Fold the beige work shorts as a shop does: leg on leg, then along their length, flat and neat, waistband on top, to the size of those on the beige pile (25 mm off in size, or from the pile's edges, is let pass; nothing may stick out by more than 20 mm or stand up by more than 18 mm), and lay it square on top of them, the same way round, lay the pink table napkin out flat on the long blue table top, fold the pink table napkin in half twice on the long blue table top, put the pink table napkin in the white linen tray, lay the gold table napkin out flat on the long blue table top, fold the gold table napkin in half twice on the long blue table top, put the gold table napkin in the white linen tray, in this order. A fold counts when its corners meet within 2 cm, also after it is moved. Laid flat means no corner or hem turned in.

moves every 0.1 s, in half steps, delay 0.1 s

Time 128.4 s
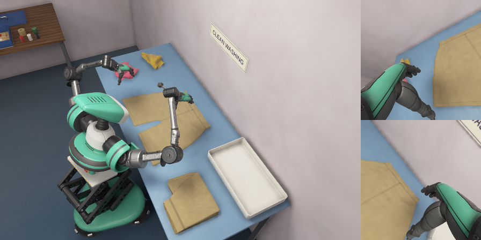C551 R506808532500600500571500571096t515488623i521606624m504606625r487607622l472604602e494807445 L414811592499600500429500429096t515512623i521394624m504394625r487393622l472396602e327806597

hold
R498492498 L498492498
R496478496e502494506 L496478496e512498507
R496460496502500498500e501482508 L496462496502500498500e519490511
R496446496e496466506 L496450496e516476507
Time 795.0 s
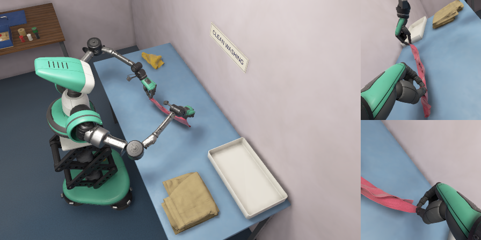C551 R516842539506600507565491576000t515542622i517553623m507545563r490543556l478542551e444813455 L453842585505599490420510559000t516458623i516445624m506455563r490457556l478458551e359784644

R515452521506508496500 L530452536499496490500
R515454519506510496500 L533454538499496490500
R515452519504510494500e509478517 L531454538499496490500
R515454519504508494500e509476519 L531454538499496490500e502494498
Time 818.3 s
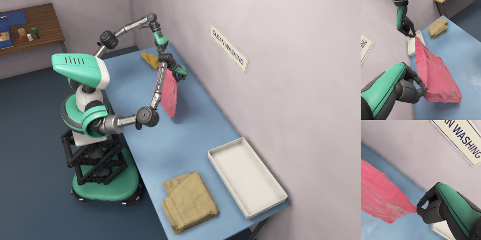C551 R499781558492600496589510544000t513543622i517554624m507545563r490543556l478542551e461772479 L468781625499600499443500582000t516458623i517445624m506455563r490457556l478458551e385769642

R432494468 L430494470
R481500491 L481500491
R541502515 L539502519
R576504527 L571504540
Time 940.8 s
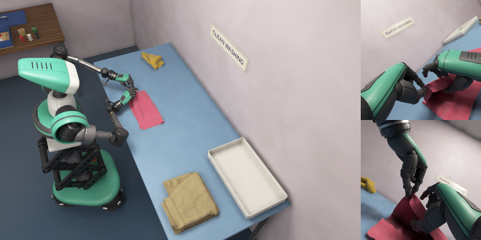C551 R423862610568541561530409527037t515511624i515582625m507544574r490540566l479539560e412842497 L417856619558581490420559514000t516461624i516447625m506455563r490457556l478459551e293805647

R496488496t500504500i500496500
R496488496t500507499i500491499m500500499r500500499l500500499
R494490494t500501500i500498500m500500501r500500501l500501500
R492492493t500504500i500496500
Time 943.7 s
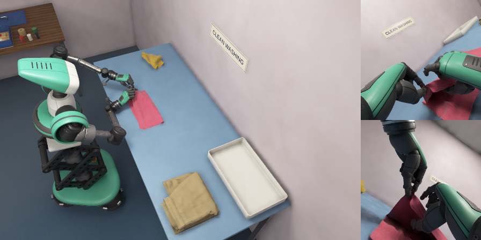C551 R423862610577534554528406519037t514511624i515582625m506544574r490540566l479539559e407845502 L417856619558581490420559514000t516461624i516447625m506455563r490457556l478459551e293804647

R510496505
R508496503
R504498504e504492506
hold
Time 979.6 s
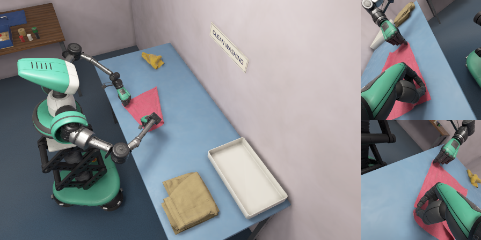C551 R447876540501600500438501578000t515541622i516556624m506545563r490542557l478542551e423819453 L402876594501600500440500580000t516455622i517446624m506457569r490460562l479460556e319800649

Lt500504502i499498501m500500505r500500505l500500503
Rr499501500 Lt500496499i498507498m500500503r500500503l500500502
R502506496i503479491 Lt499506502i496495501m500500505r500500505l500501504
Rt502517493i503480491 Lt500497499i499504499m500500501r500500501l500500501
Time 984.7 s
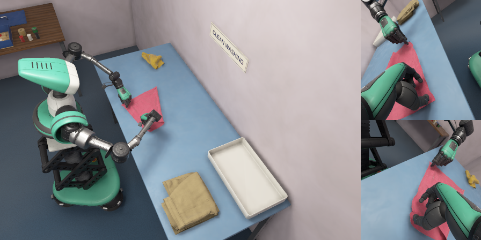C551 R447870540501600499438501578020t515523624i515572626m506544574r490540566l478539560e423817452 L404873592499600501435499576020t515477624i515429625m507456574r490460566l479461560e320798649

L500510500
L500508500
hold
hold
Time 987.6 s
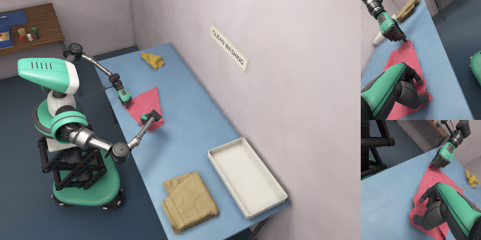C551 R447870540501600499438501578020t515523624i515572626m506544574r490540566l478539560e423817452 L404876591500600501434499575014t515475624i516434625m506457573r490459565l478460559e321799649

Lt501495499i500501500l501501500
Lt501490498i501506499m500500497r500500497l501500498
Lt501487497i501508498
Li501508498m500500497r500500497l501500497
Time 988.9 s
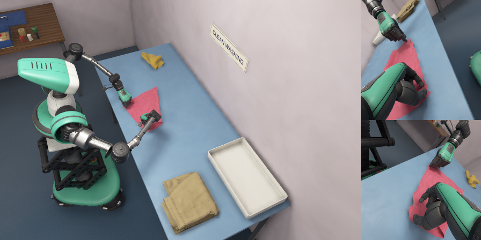C551 R447870540501600499438501578020t515523624i515572626m506544574r490540566l478539560e423817452 L404876591500600501434499575000t516463623i516443623m507456566r490459559l479459553e321800649

Lt499509502i498491502
Lt499510501i498491502r500500504l500500502
L498508500t499508501m499500502
L498506500t499507501m499500502r500500502
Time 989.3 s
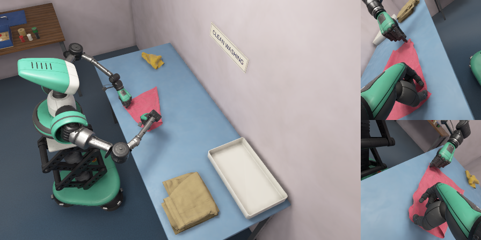C551 R447870540501600499438501578020t515523624i515572626m506544574r490540566l478539560e423817452 L404876591500600501434499575004t515467624i516440624m507457572r490460565l478460557e321800649

Lt500502501i499494502l500501502
L498508500t501495499i500499500
Lt501488497i501507498m500500498r500500498l500500499
L498508500t502481495i502514496m500500497r500500497l501500497
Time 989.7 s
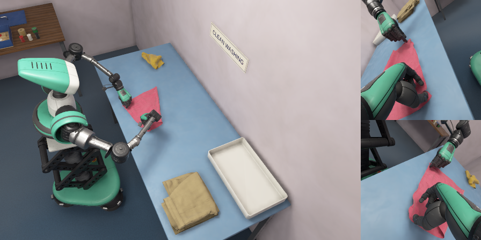C551 R447870540501600499438501578020t515523624i515572626m506544574r490540566l478539560e423817452 L404876591500600501434499575007t515470624i516438624m506457574r490460566l478461559e321799649

Lt501483495i502515495
Lt502483493i503516493m500500497r500500497l501499497
Lt502486495i502512495m500500497r500500497
Lt502489496i502510496m500500497l500500498
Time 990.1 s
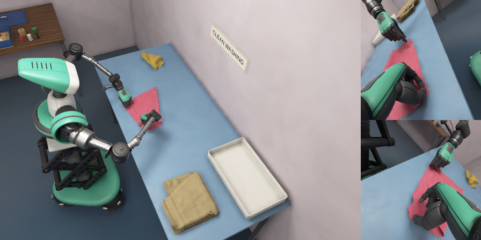C551 R447870540501600499438501578020t515523624i515572626m506544574r490540566l478539560e423817452 L404876591500600501434499575000t515460622i517446623m506457570r491460563l479460555e321800649

L500506500t501491497i501508497m500500497r500500497l500500498
L500508500t501494499i501505499m500500497l500500498
Lt501495499m500500497r499500497l500499498
Lt501494499m500500497r499499498
L498508502t501493498i501506498l500499499
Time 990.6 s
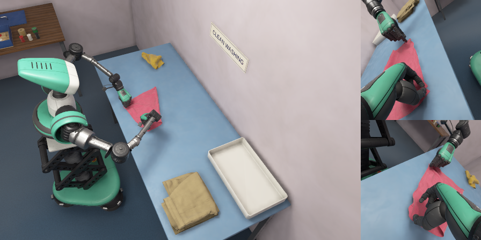C551 R447870540501600499438501578020t515523624i515572626m506544574r490540566l478539560e423817452 L404876591500600502434499575000t516460622i517446623m506456566r490460559l479460553e321800649

Lt501491497i501508497m500499498r500499499l500499499
Lt501489496i501510496r500499499
L498506500t502484493i503515493
Lt502481492i503517492r500499499
Lt503475488i504524488r500499499
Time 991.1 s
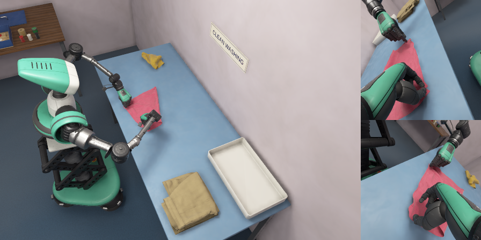C551 R447870540501600499438501578020t515523624i515572626m506544574r490540566l478539560e423817452 L404876591500600502434499575000t516460623i517445623m506455563r490459557l478459551e321800649

L498508500t502473486i501525486
Lt503473486i500525486r500499499
Li503526486
Lt505473486
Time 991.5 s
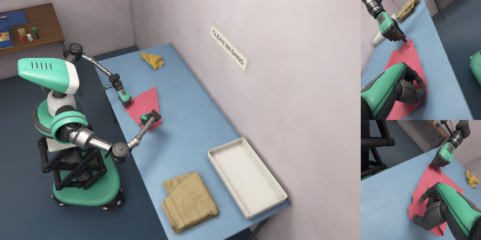C551 R447870540501600499438501578020t515523624i515572626m506544574r490540566l478539560e423817452 L404876591500600501434499575000t514459622i518446623m506455563r490458556l478459551e321800649

Lt505472486i504527485
hold
hold
L500506502i505527485
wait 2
L500500500500500500500
L500496502t506471485
L500492502
L498488502
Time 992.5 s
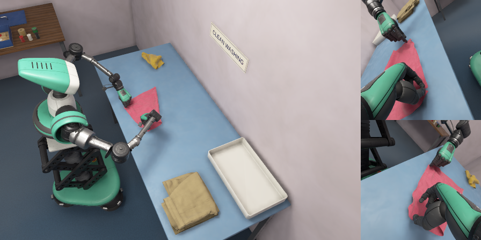C551 R447870540501600499438501578020t515523624i515572626m506544574r490540566l478539560e423817452 L404876591500600501434499575000t513459622i517446624m506455563r490457556l478459551e321800649

L498484500
L500482500
L500482500
L500488500
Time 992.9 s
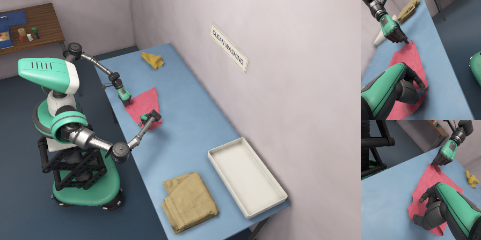C551 R447870540501600499438501578020t515523624i515572626m506544574r490540566l478539560e423817452 L404873591500600501434499575000t513459622i517446624m506455563r490457556l478459551e320799649

hold
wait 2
R496500500500498500500 L500500498
R494502502500496500500 L502500496
R492502503500494500500 L504500496
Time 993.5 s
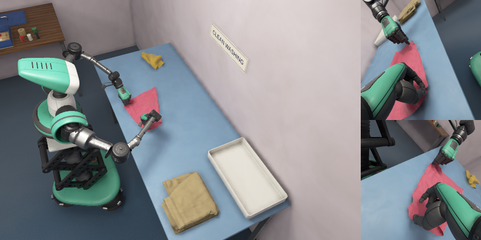C551 R447870540501600499438501578020t515523624i515572626m506544574r490540566l478539560e423817452 L404872591500600501434499575000t513459622i517446624m506455563r490457556l478459551e319798649

R490504503500492500500 L506500494
R486506503500488500500 L507500492498498500500
R486510503500486500500 L507500490
R490512501500488500500 L509500487
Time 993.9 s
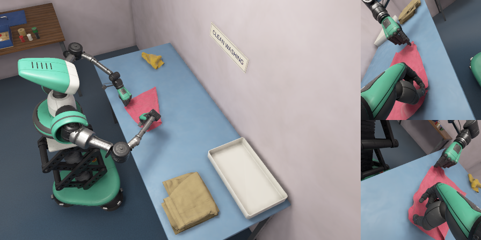C551 R445871540501600499433501574020t515523624i515572626m506544574r490540566l478539560e423817454 L405872590500600501433499575000t513459622i517446624m506455563r490457556l478459551e321799649

R494514498500492500500 L511500485
R496514498 L509500487
R498512498 L507502490
R498510498 L505502492
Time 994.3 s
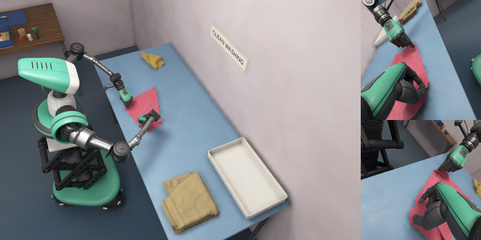C551 R444874540501600499428501570020t515523624i515572626m506544574r490540566l478539560e423819455 L407872587499600501433499574000t513459622i517446624m506455563r490457556l478459551e324799648

R500506498 L504500494
L502500498
R500500498
hold
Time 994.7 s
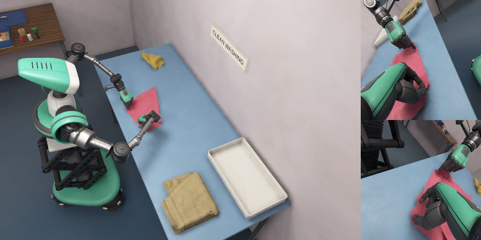C551 R444875540501600499428501570020t515523624i515572626m506544574r490540566l478539560e423819454 L408872586500600500433499574000t513459622i517446624m506455563r490457556l478459551e326799648

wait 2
R500502500
R500506500
R500508500
R500508500
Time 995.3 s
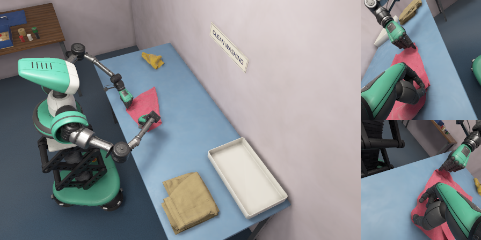C551 R443876540501600499428501570020t515523624i515572625m506544574r490540566l478539560e423819454 L408872586500600500433499574000t513459622i517446624m506455563r490457556l478459551e326799648

Ri499500500
Ri499499500
hold
hold
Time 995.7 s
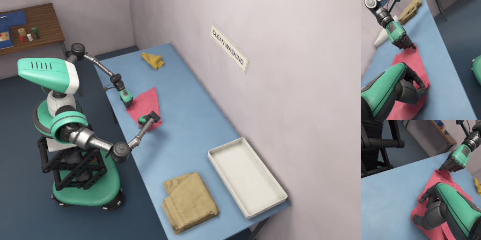C551 R443876540501600500428501570020t515523624i515571625m506544574r490540566l478539560e423820454 L408872586500600500433499574000t513459622i517446624m506455563r490457556l478459551e326799648

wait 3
Rt500502500i500498500
Rt501507499i501493499m500500498r500500499l501501499
Rt501513498i501488498m500500497r500500497l501500497
Rt501512497i501487497m500500497
Rt501511497i502488497m500500497r500500497l501500497
Rt500504499i501495499m500500497r500500497l501500497
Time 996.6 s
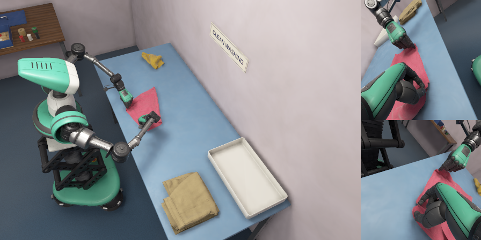C551 R443876540501600500428501570005t516533623i516561624m506543571r491540563l479539557e423820455 L408872586500600500433499574000t513459622i517446624m506455563r490457556l478459551e326799648

R500504498t500499501i500501501m500500497
R500506498t499496502i499503502m500500497r500500497l500500498
Ri499504502m500500497r499501498l500501499
Rt500496502m500501499
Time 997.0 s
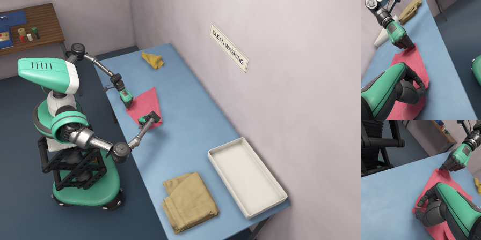C551 R444877540501600499428501570000t516537622i517556623m506543568r491540560l479539554e423820455 L408872586500600500433499574000t513459622i517446624m506455563r490457556l478459551e326799648

Rt500496502i499505502r499501501l500501501 L502500500500500502500
Rt500494502i499507502m500500502r500500502l500500503
Rt499491502i498509502m500500502r500501504l500500503
Ri498509502m500498505r500500504l500500503
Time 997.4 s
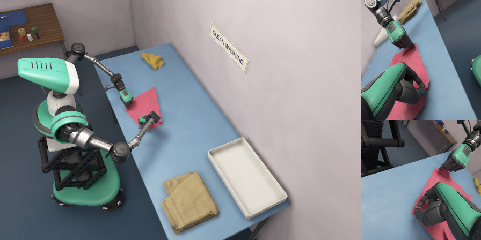C551 R444876540501600499428501570000t516536623i516557624m506544567r490541560l479540555e423820454 L408872586499600501433499574000t513459622i517446624m506455563r490457556l478459551e326799648

R500508500t499491502i498510502r500501503l500500502
R500508500t500491502i499510502m500499504r500500502l500500502
Rt500491501i499510501r500500502
R500508498t500492501i499510502m500501502l500499501
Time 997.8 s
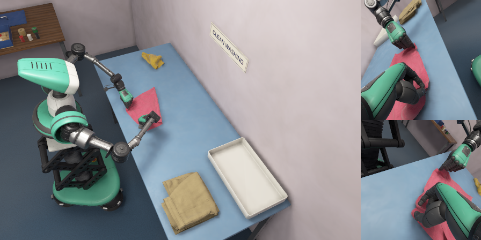C551 R443876540501600499428501570007t515530624i515562625m507542572r490541564l478540558e423820455 L408872586499600501433499574000t513459622i517446624m506455563r490457556l478459551e326799648

R500506498t500495501i499507502r500499501
Rt500500501i499505501
Rt500509499i500497499r500500499l501500500
Rt501514497i501491498m500500497r500500497l501500497
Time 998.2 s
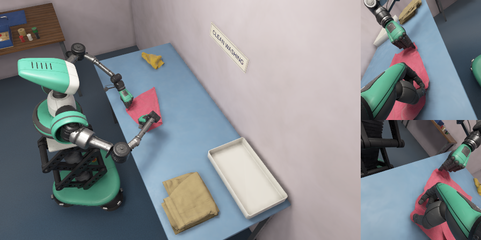C551 R444876540501600499428501570015t515524625i515566625m507543573r490540566l478539559e423820454 L408872586499600501433499574000t513459622i517446624m506455563r490457556l478459551e326799648

Rt502517496i502487497
Rt502513496i502489497m500500497r500500497
Rt501511497i502490497m500500497r500500497l501501498
R500504498t500506498i500494498m500500497l501501498
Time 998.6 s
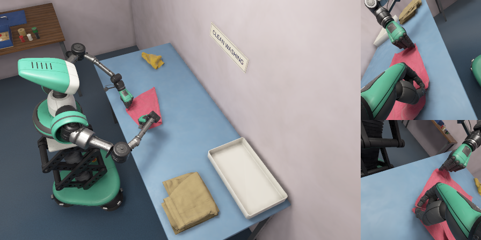C551 R443877540501600499428501570000t516540622i517556623m507543571r490540563l479539556e423820455 L408872586499600501433499574000t513459622i517446624m506455563r490457556l478459551e326799648

R500506498t500503499i500496499m500500497r500500497l501501498
Rt500501500i500498500m500500497l500500498
Rt500499501i500500501m500500497r500501497l500500498
R502508498t500498501i500502501m500501498l500501498
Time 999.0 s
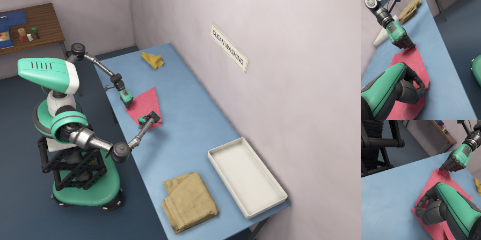C551 R443877540501600500428501570000t516541622i516556623m507543567r490540560l479540554e423820455 L408872586499600501433499574000t513459622i517446624m506455563r490457556l478459551e326799648

Rt499498501r499502499l500501500
Rt499498501i499503501m500500501r499501501l500500501
R500508498t500502500i500499500m500500502
Rt500503499i500498499m499500500r500501500
Rt500508498i501493498r500501499l500500499
Rt501510497i502490497m500501498r500501498l500501498
R500506498t502516493i503484493
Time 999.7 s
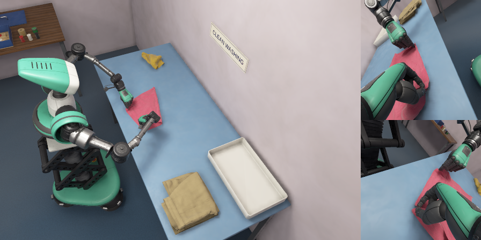C551 R443877540501600500428501570000t516541622i516556623m506544566r490542558l478541553e423820454 L408872586499600501433499574000t513459622i517446624m506455563r490457556l478459551e326799648

Rt502518492i503482492m500501498
Rt502520491i503480491r500500499
Rt502522490i504479490
R502508498t503526487i505474487
Rt503527486i505473486l500500499
Rt504528485i506472485r500501499
